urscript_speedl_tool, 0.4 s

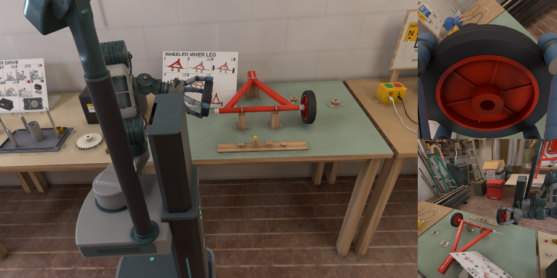R -61 651 1175, 94 33 3, -32 93 -16, 155, tips 0 -88 158, 89 0 158, 0 86 159, -86 0 159. Base. Camera 875, -4 60 80, 100 6 0

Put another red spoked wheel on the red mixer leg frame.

speedl(in_tool([-0.018, 0.023, -0.020, 0.06, 0.03, -0.13]), a=5)
rq_move(32)
set_thumb([0.000, 0.000, 0.000])
set_index([0.000, 0.000, 0.000])
set_middle([0.000, 0.000, 0.000])
set_ring([0.001, 0.003, 0.000])
set_base([0.000, 0.000, 0.000])
